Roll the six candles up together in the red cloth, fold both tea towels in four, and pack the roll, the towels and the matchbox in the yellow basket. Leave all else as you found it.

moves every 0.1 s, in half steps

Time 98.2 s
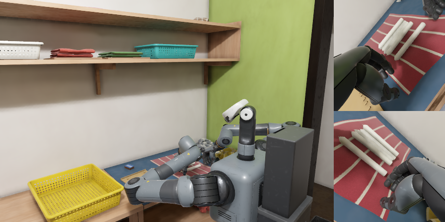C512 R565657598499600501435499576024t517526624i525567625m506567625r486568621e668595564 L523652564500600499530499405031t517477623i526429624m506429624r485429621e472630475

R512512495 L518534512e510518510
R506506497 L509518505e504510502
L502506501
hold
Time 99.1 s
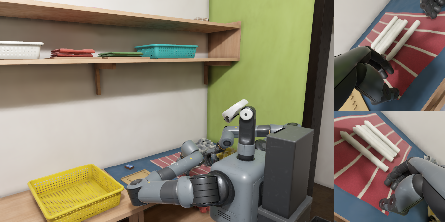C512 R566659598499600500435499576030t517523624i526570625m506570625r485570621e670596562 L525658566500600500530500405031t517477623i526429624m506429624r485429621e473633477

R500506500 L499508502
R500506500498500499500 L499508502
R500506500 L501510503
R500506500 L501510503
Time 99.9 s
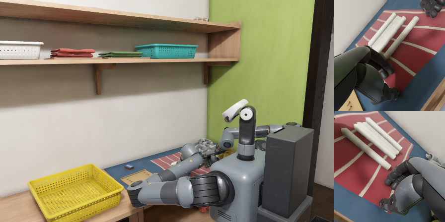C512 R567662598499600500435500576031t517523624i526571625m506571625r485571621e669595563 L525661567500600500530500405031t517477623i526429624m506429624r485429621e474635476

R500504500501500498500 L500504500
L500502500503502499500
L500502500
L500502500500500500500
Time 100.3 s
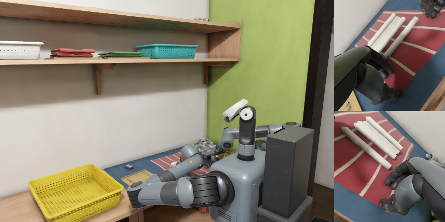C512 R567662598500600500435500576031t517523624i526571625m506571625r485571621e669595564 L525662567500600501530501404031t517477623i526429624m506429624r485429621e474635476

hold
L500500500
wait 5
Lt500501500
R500502500 L500502500
R500504500 L500504500t500501501
R500506500
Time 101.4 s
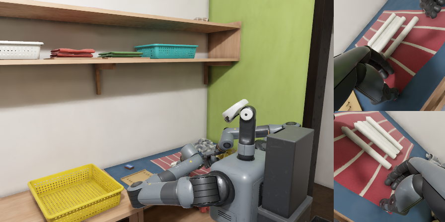C512 R567662598500600500435500576031t517523624i526571625m506571625r485571621e668595564 L525662567500600500530500405031t517477624i526429624m506429624r485429621e474635476

L500506500
Ri500500499
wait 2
Rt501499500 Lt500502500
hold
L499504502
Lt501503500
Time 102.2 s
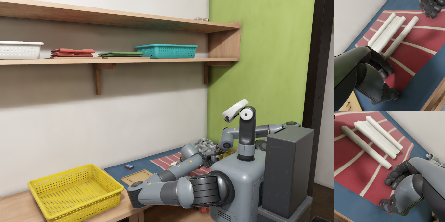C512 R567662598500600500435500576031t517523624i526571624m506571625r485571621e668595564 L525662567500600500530500405031t517477624i526429624m506429624r485429621e474635476

L500504500
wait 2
Rt501503500i500498501m500497500r500496500 L500504500t500498500i500502500m500503500r500504500
R499506502t500505500i500497500m500495500r500494500 L499504502t500496500i500503500m500504500r500505500
R498506504i500496500m500495500 L500504504m500504500r500505500
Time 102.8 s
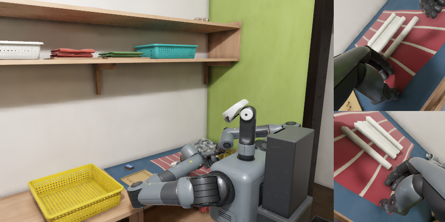C512 R566662598500600500435500576028t516523624i526569625m506567625r486566621e668595564 L525662567500600500530500405028t517476624i525432624m506432624r486433621e474635476

R497506505t500503500i499494500m500495500r501494500 L498504508t500495500i500503500m500504500r500505500
R495506509t501501500m500495500r501494500 L497504510i500503501m500504501r500505500
R495506509i500495500m500495500r501494500 L497504510t500499500i500503501m500504501r500505500
R495506509i499494500m500495500r501494500 L498506508i500504500m500505500r500505500
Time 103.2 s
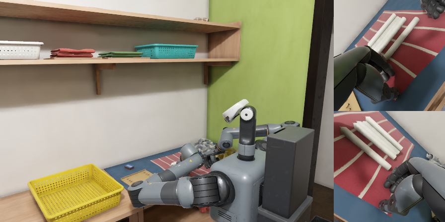C512 R566662598500600500435501576026t516520624i525563625m506561625r486559621e667594565 L525662569500600500530500405025t516477624i525435625m506437625r486439621e474635477

R495506509i499495500m500495500r501494500 L496506507i499506500m500506500r500505500
R496506507i499494500m500495500r501494500 L496506507i499506500m500506500r500506500
R496506507i499494500m500495500r501494499 L495506509i499506500m500506500r501506500
R496506507i499493499m500494499r501494499 Li499507499m500506499r501506500
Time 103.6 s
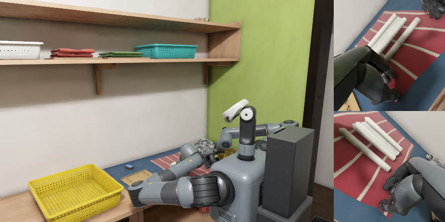C512 R565662599500600500435500576018t517521624i524556625m506555625r487552621e666593566 L524662570500600500530500405020t516480624i524442625m506445625r487446621e474635477

R497506505i499493499m500494499r500495500 L497506505i499507499m500506499r501506500
Ri499493499m500495500 Li499506500m500506500r500505500
Rm500496500 Li500504500m500505500
Rt501513498i500497499m500499500 Li500505499m500504500
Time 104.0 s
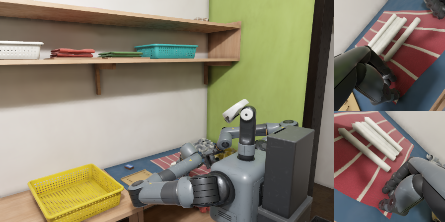C512 R565662600500600500435500576012t517521624i524549624m506549624r487548621e666593566 L524662570500600500530500405014t516481624i524449625m506452625r487452621e474635477

Rt502524495i499492497m500497498 Lt501484498m500501499
Rt500511499i500499500m500499500 Lt502474494i499509496m500503497
Rt501513497i500495498m500496499 Lt504466490i499513494m500506496
Rt502519493i499489495m500494497 Lt501497500i500498501m500499501
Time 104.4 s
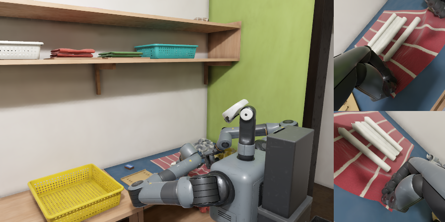C512 R565662600500600500435500576000t517533623i523546623m506547624r487548621e666593566 L524662570500600500530500405000t516464622i523454623m506455622r487452621e474635477

Rt503523491i499487494m500493497 Lt501493498i500502499m500500501
Ri499487494 Lt503483494i499509496m500504498
Rt503520492 Lt503478491i499513494m500506497
Rt503521492 Lt503480492
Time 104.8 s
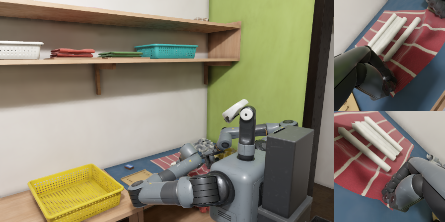C512 R565663600500600500435500576000t516537622i523545623m506544623r487548621e666593566 L524662570500600500530500405000t516461621i523454623m506455623r487452621e474635477

hold
L499500502t504480492
R501498503 L499496502i499513494
R501492503 L500492500
R500486500 L502486501t504480492i499514493
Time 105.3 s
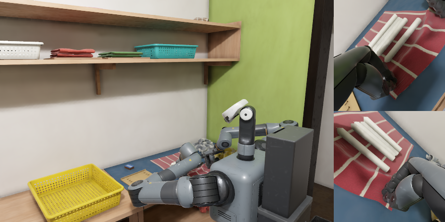C512 R565662600500600500435500576000t516537622i523545623m506544623r487548621e666593566 L524661570500600500530500405000t516461622i523454624m506455623r487452621e474635477

R499482497 L500484500
R499482497 L501484498
R500486500i499489494m500498497r500502500 L500484500
R500490500i499491495m500500498r500504500 L500488500i499510494m500502497r500497500
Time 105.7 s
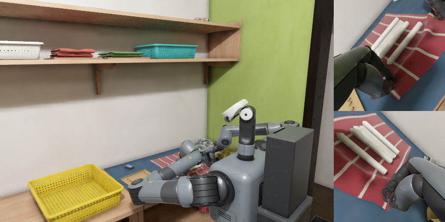C512 R565658600500600500435500576000t516538622i523546623m506545623r487549621e667594565 L524658570500600500530500405000t516460622i523453624m506455623r487452621e474633478

R500492500t504521492 L500492500t503483493i499509495m500501498
Rt503513495i499494496m500500499 Lt502492497i500504498m500499500
Rt501503498i500498498m500501500 Lt501501500i500500499m500497501
Rt500495501i500502500m500503501 Lt500504501i500499500m500497501
